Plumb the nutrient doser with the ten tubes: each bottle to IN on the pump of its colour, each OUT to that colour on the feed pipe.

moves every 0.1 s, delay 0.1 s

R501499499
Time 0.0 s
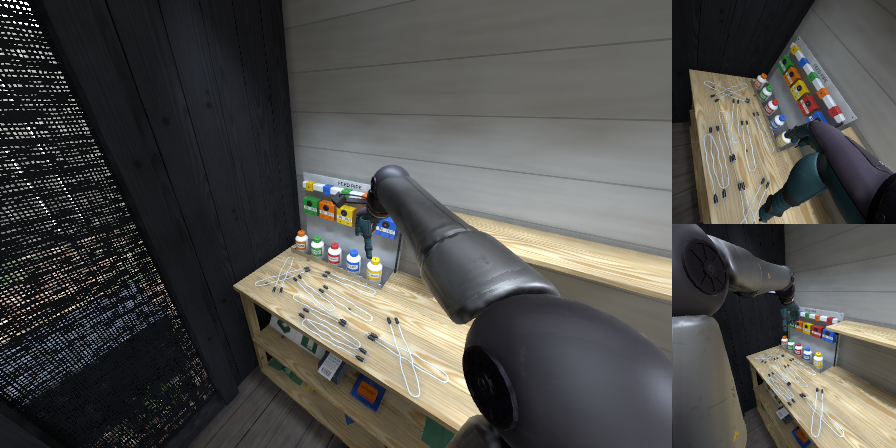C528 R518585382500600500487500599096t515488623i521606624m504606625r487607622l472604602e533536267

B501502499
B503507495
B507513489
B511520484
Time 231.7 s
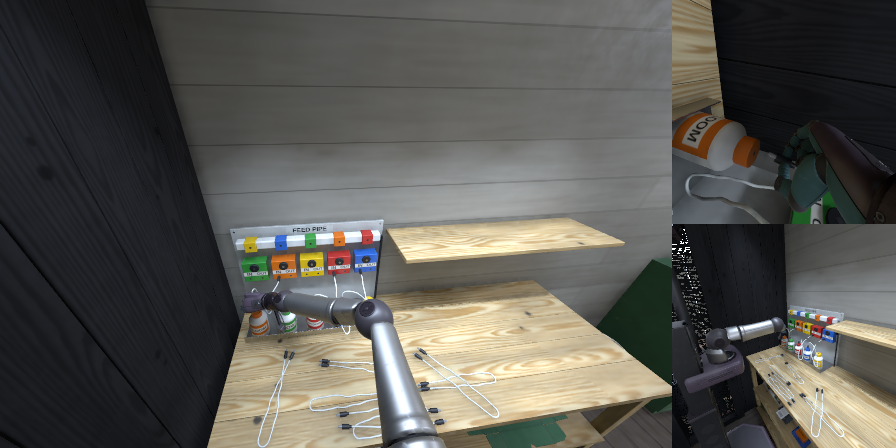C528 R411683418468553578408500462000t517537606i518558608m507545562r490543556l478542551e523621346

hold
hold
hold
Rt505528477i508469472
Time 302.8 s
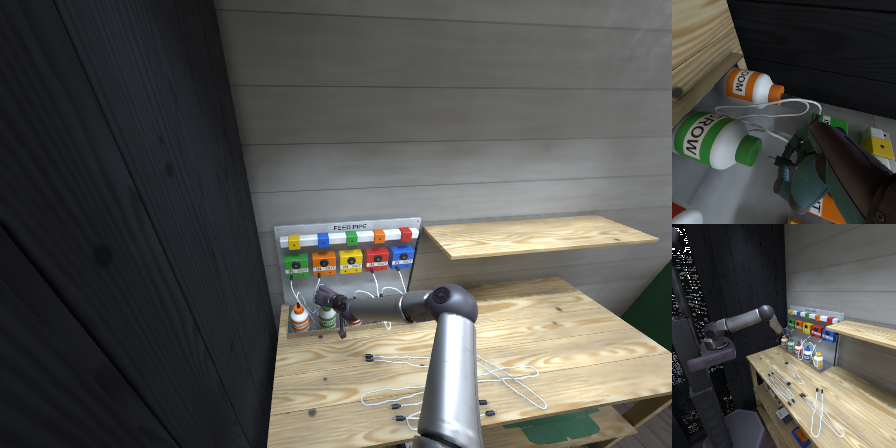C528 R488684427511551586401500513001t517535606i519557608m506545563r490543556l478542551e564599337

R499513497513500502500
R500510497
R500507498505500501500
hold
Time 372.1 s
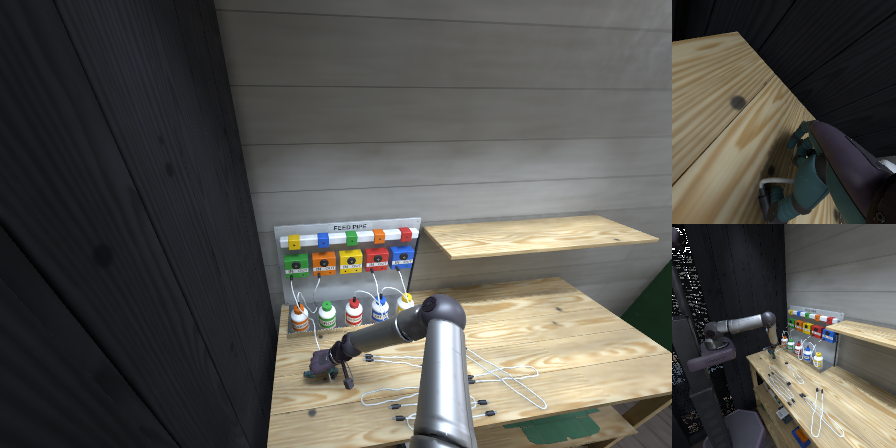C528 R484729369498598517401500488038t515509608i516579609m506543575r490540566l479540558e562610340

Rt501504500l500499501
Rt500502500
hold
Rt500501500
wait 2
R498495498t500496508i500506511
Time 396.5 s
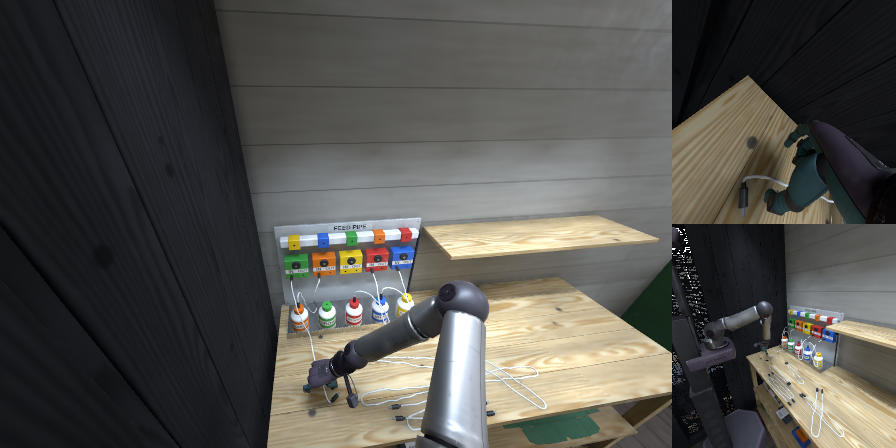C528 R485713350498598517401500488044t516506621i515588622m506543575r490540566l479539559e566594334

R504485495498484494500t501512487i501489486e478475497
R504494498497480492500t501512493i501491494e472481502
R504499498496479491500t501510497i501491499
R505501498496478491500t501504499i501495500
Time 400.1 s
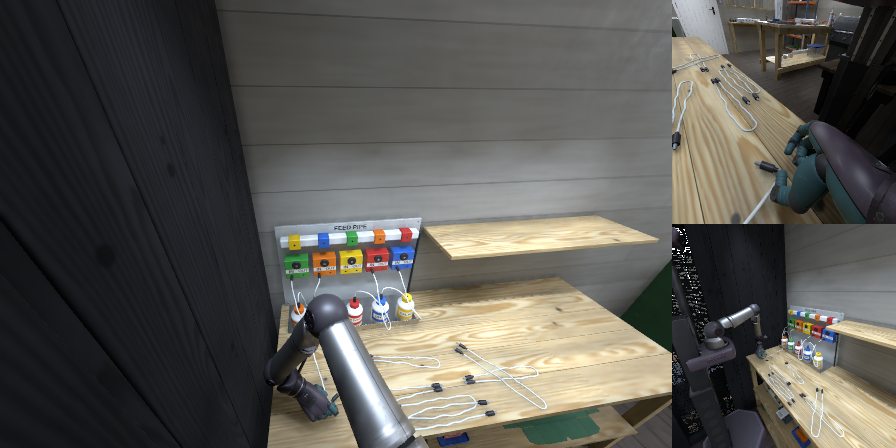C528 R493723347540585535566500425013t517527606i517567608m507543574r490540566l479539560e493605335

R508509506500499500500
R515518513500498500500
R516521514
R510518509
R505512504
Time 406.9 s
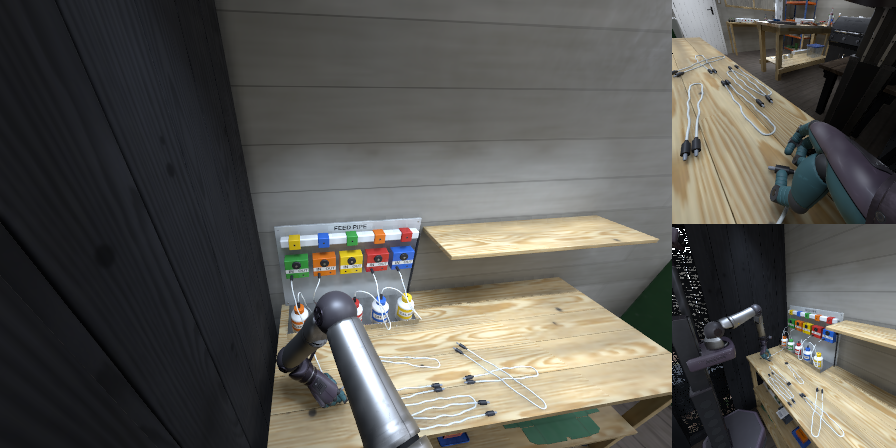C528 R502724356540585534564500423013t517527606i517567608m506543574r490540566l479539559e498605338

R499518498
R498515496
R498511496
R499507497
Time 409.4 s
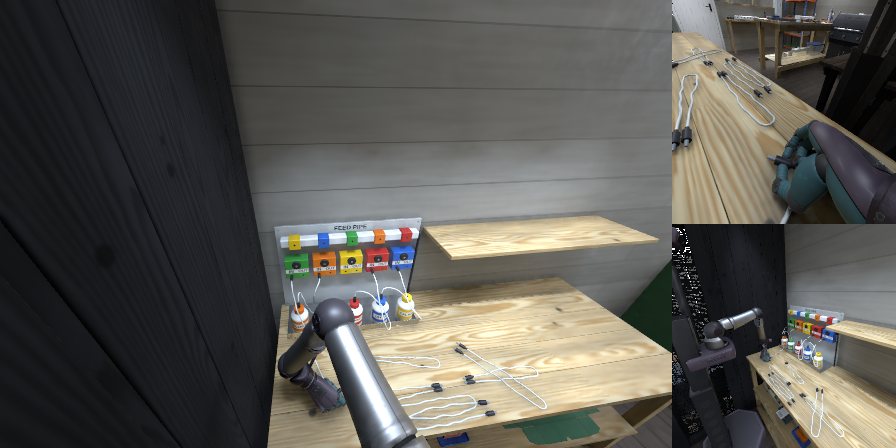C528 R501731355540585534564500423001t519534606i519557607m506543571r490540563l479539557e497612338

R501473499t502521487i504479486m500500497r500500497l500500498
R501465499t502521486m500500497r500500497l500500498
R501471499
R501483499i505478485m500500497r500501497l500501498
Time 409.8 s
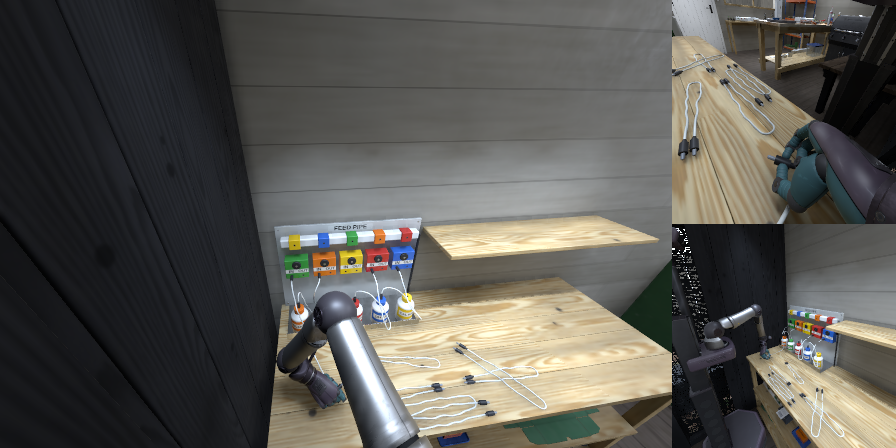C528 R501722355540585534564500423000t519535606i519557608m506543567r490540560l479539554e498605338

hold
hold
Rt502522485m500501498r500501499l500501499
hold
hold
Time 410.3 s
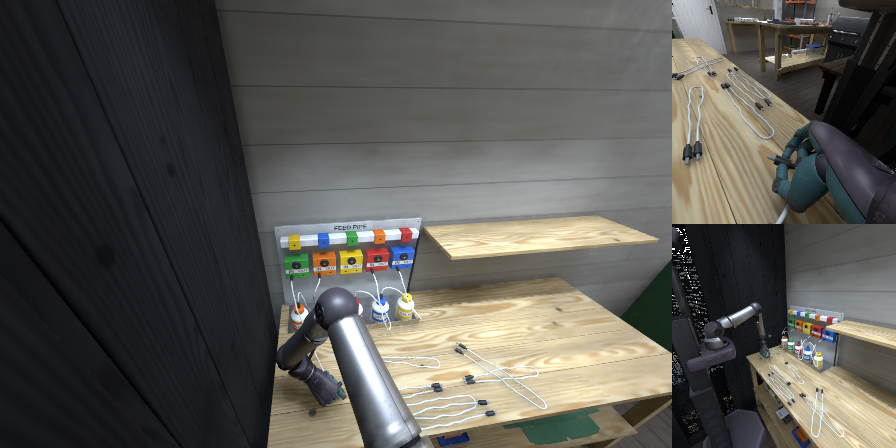C528 R501720355540585534564500423001t519535607i518557608m506544564r490541557l478541552e499602337

Rm500501499r499501499l500501499
hold
hold
hold
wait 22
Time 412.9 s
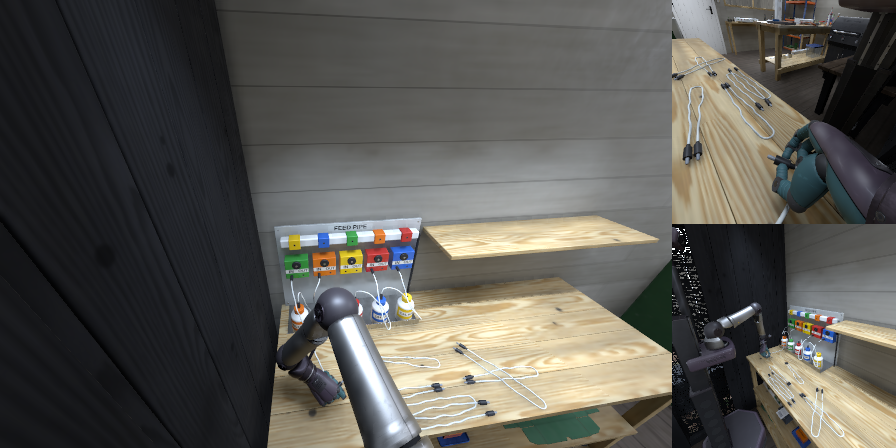C528 R501720355540585534564500423001t519535607i518557609m506545563r490542556l478542551e499602337

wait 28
R501485501504502502500
R501472504509503504500
R500466507514505507500
R500470508517506510500
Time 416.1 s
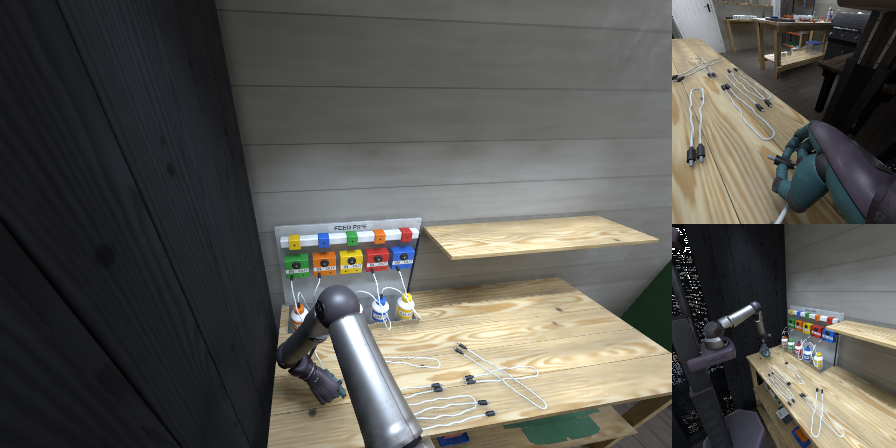C528 R501716355539584536563504423001t519535607i518557609m506545563r490542556l478542551e500597336

R500475510519508511500
R500478511519509512500
R499479512519509513500
R498479513518509514500
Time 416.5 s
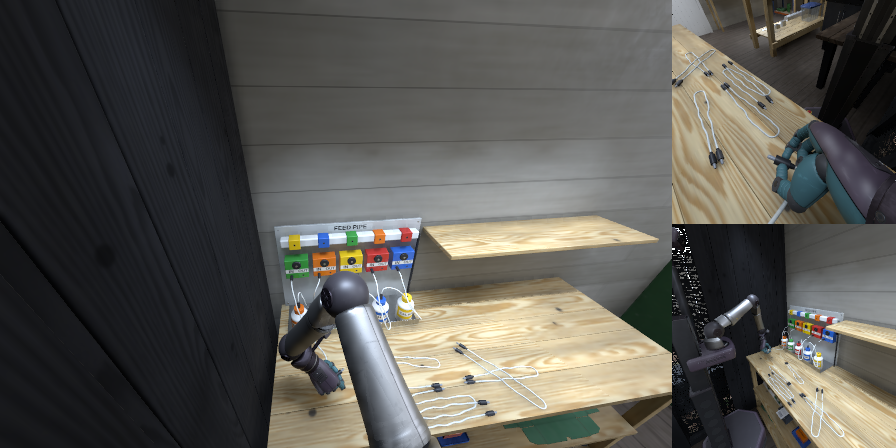C528 R500707360533580551555527421001t519535607i518557609m506545563r490542556l478542551e504584332

R498480515517509514500
R499481515517510515500
R499482516516510515500
R498482517516510516500
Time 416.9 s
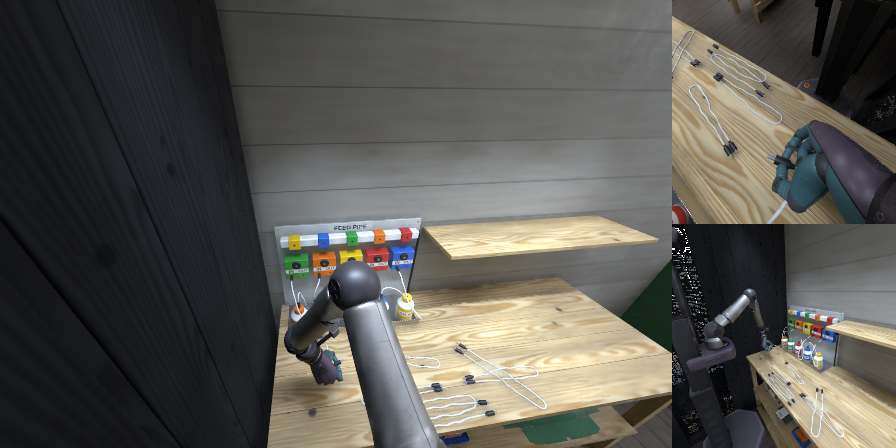C528 R499700365527573563540551424001t519535607i518557609m506545563r490542556l478542551e508574328

R498482518515511516500
R498483518514511517500
R498484518514511517500
R498484518513511517500
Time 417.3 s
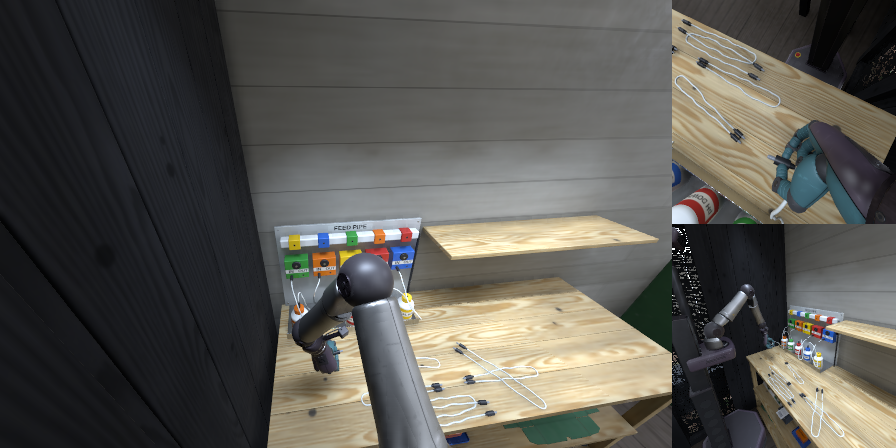C528 R498694372523565572519570431001t519535607i518557609m506545563r490542556l478542551e512567324

R498484519512511518500
R497484520511511518500
R497485520511511519500
R497486521510511519500
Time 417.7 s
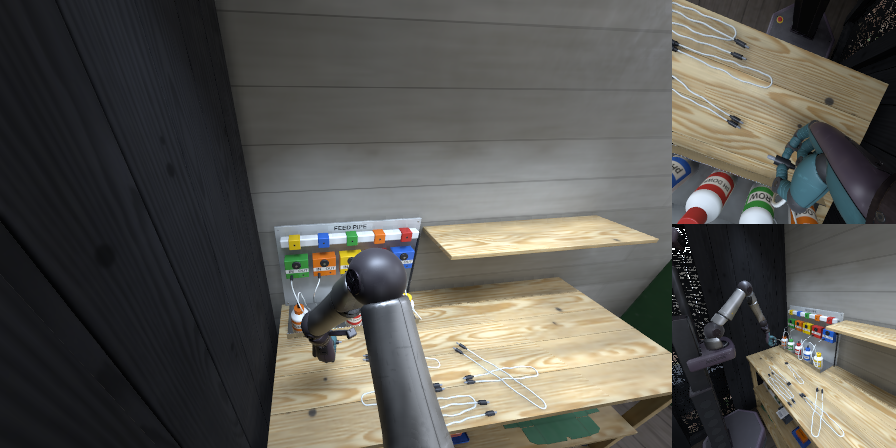C528 R497689378520559578496581441001t519535607i518557609m506545563r490542556l478542551e516562320

R498486520510511520500
R498486521509511520500
R498487521508510521500
R497487522507510521500
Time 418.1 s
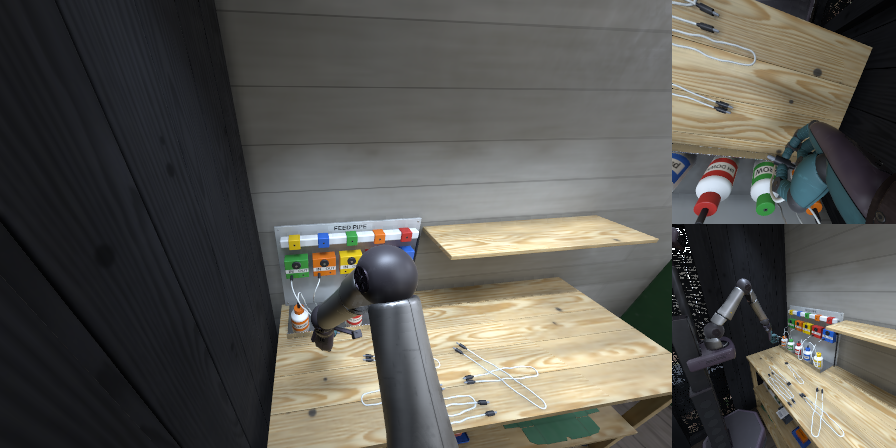C528 R495684386518554582470583453001t519535607i518557609m506545563r490542556l478542551e519559318

R497487522507510522500
R497488522506510522500
R497488523505509522500
R498489523504509522500
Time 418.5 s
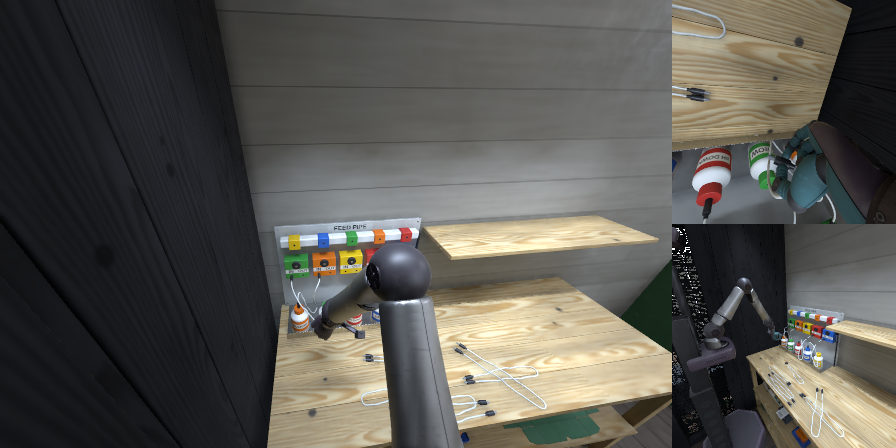C528 R494680393515551584445575464001t519535607i518557609m506545563r490542556l478542551e524559318

R498489524504508523500
R498491523503508523500
R498491524503507523500
R497492524502507523500
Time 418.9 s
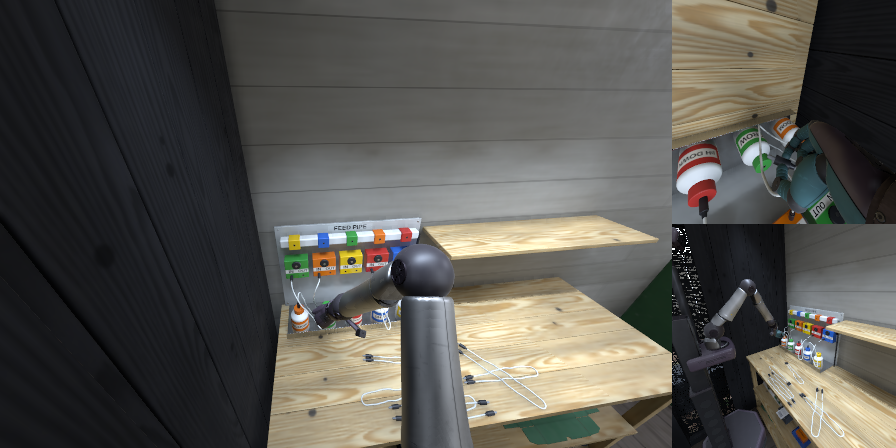C528 R492677402511551585424560474001t519535607i518557609m506545563r490542556l478542551e536562322

R497493524501506524500
R497494524500506524500
R498495525500506524500
R498497525500505524500
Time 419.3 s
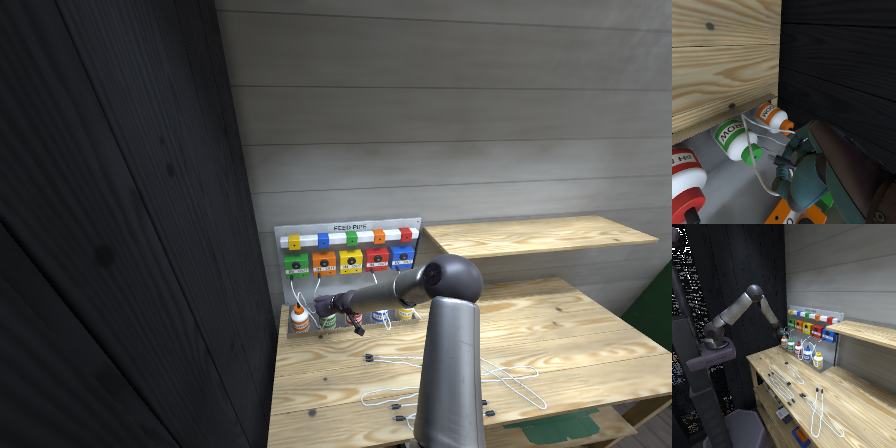C528 R490675410503553585409537481001t519535607i518557609m506545563r490542556l478542551e554572327

R498500525499504524500
R498504526499503524500
R499515530499503518500
R499526532500502512500
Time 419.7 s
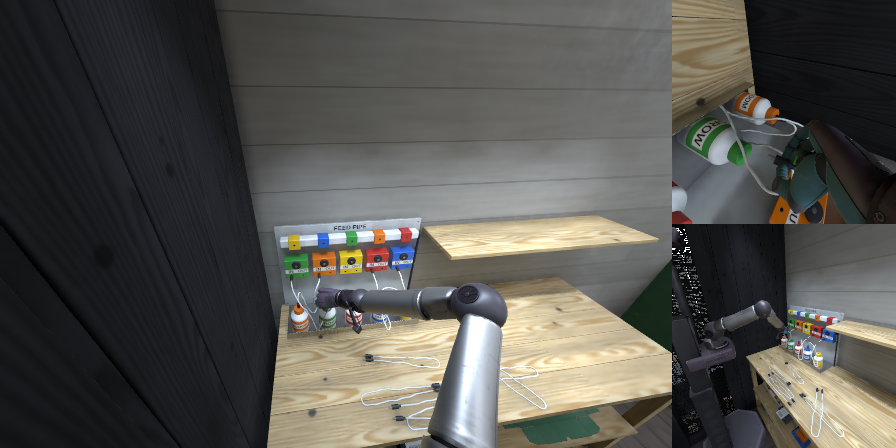C528 R488675418493554584402511485001t519535607i518557609m506545563r490542556l478542551e575596330

R498525523500501506500
R498517511
hold
hold
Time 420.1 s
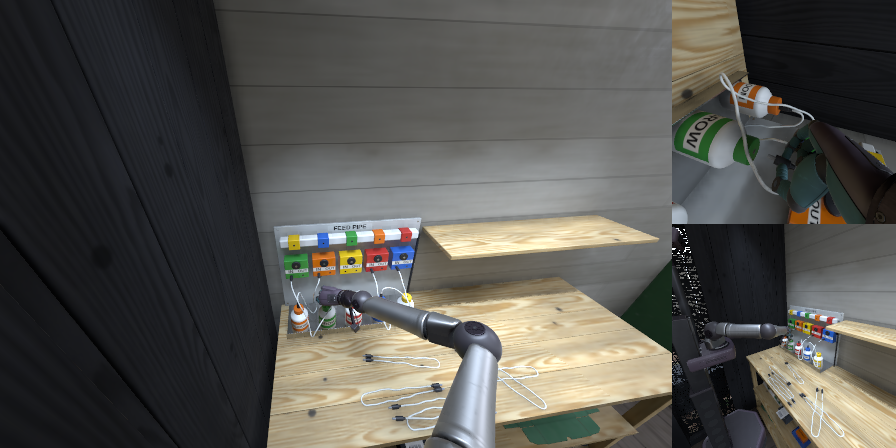C528 R488683427489553584401500487001t519535607i518557609m506545563r490542556l478542551e581625331

hold
hold
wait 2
R499499498
hold
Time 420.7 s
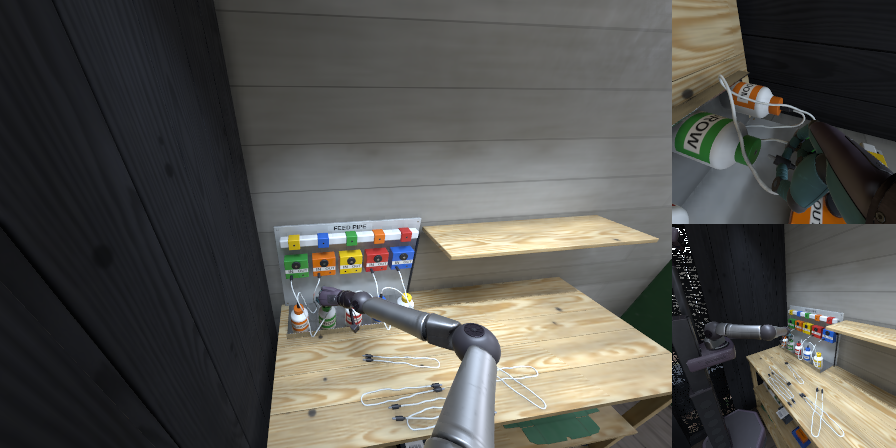C528 R488683427489553584401500487001t519535607i518557609m506545563r490542556l478542551e581625331

hold
hold
R500499499
hold
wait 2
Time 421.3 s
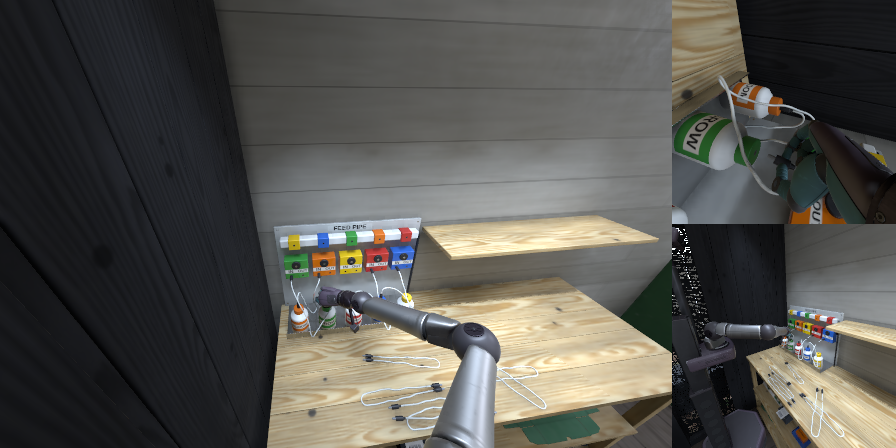C528 R487683427489553584401500487001t519535607i518557608m506545563r490542556l478542551e581625331

hold
hold
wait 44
R499504499506500499500
R499508499511500499500
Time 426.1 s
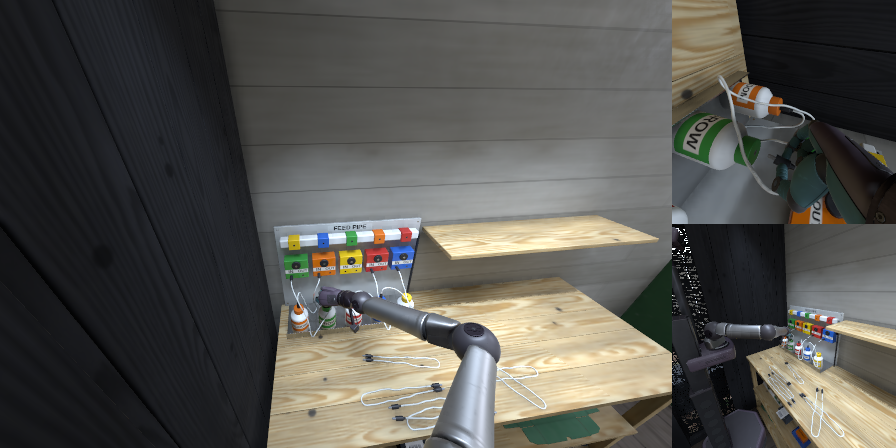C528 R487683427489553584401500487001t519535607i518557609m506545563r490542556l478542551e581625331

R498512498515500499500
R499512498516500499500e487484508
R500509498512500499500e490488506
R501506498e492495505
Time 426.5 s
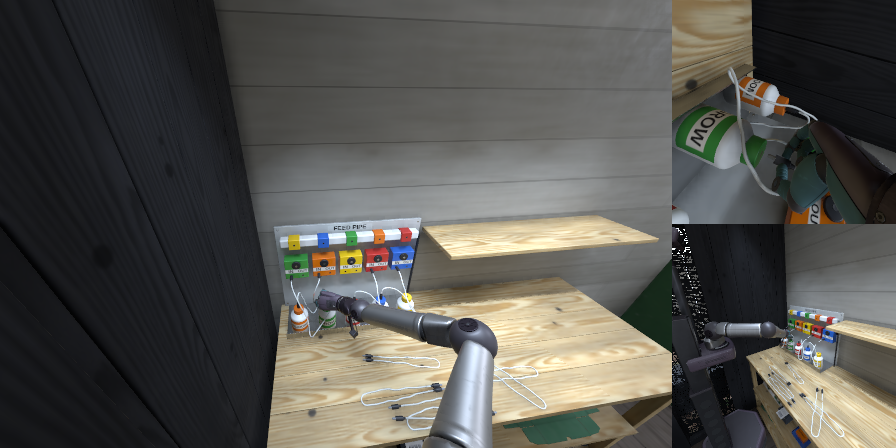C528 R487686427489541591401503487001t519535607i518557609m506545563r490542556l478542551e579622333

hold
hold
hold
hold
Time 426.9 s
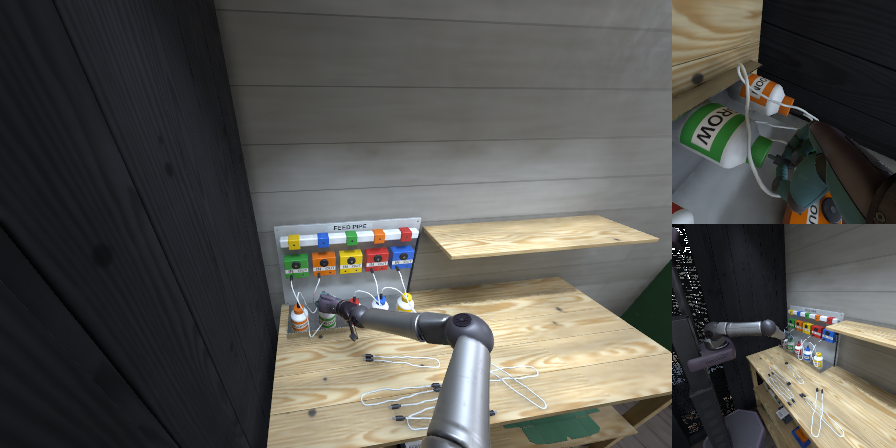C528 R487687427490536593401504487001t519535607i518557609m506545563r490542556l478542551e577620334

R500501499
R500502500
R500503500
R500503499
R501503498500500502500
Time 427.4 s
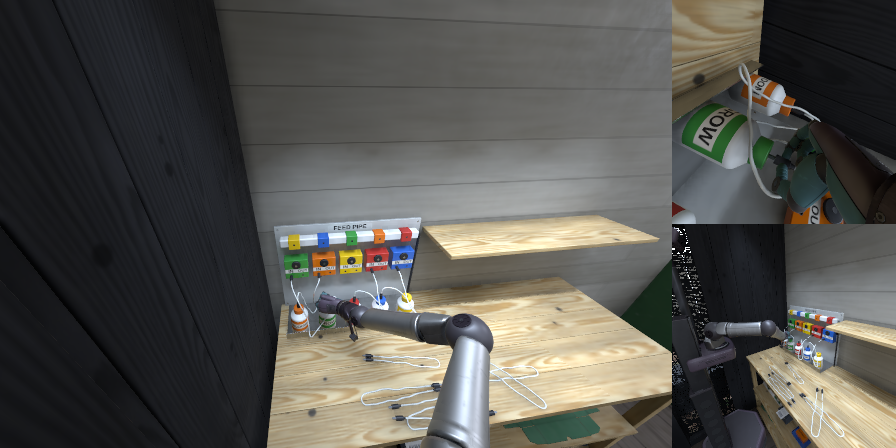C528 R487688427490536593401504487001t519535606i518557608m506545563r490542556l478542551e577620334

R501504498500500504500
R502505498499500505500
R502506498499500506500
R501506499e507522494
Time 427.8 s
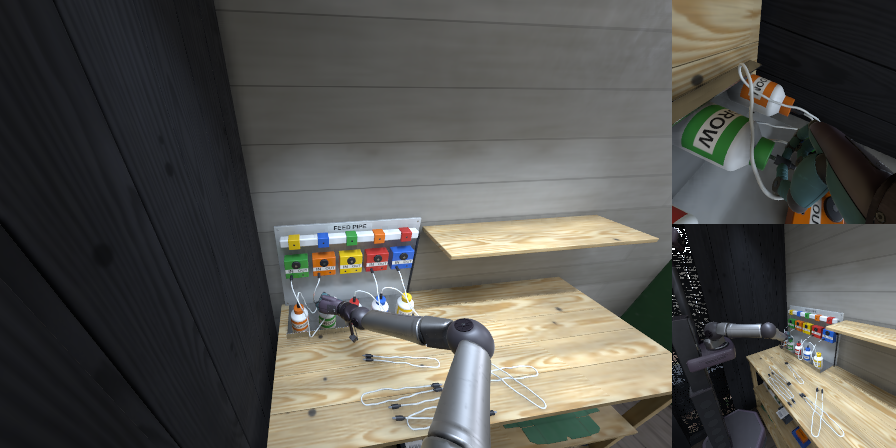C528 R487688428488535593401501487001t519535606i518557609m506545563r490542556l478542551e579624333

R501507499500500503500e505517495
hold
hold
hold
